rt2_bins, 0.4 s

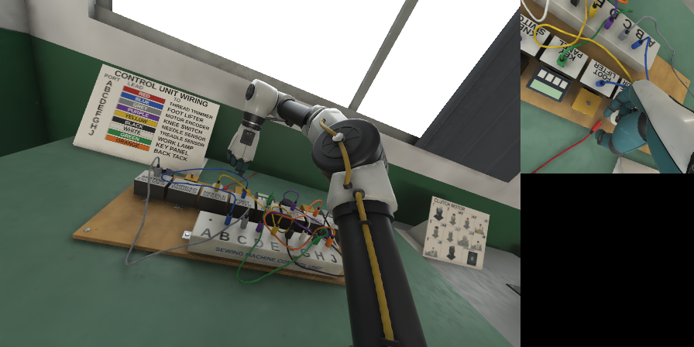R 593 -493 135, 29 -39 -87, -53 69 -49, 11, tips 15 29 124, 15 67 126, 6 43 74, -10 40 66, -22 39 59. Base. Head -52 10. Camera 268 -78 371, 48 -78 -41, -72 -61 33

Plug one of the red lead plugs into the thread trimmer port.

0 133 133 125 146 126 73 225 128 128 128 128 128 128 128 128 128 128 128 128 128 128 128 128 128 128 128 128
